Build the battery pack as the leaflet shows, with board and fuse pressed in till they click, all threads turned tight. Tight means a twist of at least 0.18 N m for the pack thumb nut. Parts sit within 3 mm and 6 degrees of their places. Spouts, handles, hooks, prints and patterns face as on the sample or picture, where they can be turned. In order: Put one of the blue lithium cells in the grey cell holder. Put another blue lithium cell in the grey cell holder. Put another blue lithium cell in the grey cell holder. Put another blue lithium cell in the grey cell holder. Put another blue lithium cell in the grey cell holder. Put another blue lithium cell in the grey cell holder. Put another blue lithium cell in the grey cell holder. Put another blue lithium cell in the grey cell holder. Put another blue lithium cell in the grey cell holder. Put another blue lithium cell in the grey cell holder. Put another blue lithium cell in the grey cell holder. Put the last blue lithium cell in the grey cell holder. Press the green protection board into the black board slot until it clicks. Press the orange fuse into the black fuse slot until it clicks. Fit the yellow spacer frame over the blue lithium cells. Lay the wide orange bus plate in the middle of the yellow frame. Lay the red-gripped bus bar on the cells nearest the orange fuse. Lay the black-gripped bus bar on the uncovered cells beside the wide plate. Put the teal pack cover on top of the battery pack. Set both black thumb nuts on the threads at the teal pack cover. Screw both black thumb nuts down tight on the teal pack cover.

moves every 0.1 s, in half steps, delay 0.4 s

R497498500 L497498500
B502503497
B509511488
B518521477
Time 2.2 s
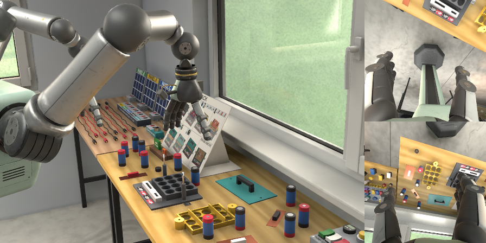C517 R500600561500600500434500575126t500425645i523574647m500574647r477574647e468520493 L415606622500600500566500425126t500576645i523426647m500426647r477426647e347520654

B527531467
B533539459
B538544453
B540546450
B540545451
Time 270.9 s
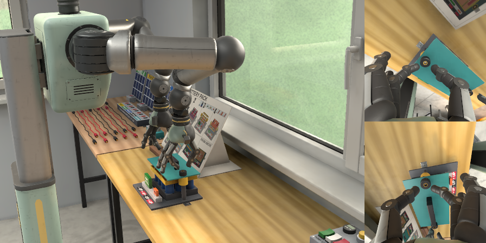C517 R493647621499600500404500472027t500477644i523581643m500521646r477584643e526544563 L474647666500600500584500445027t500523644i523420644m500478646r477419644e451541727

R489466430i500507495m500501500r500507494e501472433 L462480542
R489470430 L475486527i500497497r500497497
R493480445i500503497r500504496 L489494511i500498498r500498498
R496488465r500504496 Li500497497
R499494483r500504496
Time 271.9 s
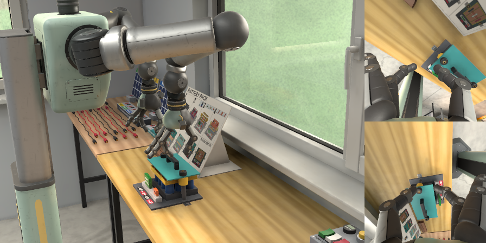C517 R490631601499600500404499472035t500473644i523600632m500526647r477598633e526530544 L463636680499600500584500445035t500527645i523400632m500474646r477398629e433534739

hold
hold
hold
Rr500504496
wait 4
Rr500504497
hold
hold
Rr500504496
hold
Rr500504497
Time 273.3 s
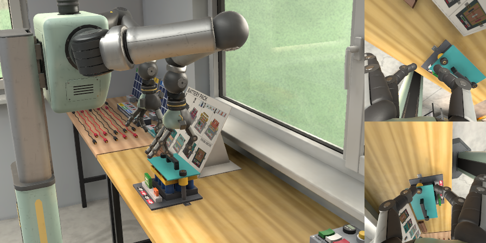C517 R490631601499600500404499472035t500473644i523600632m500526647r477598633e526530544 L463636680499600500584500445035t500527645i523400632m500474646r477398629e433534739

hold
hold
Rr500501499
done
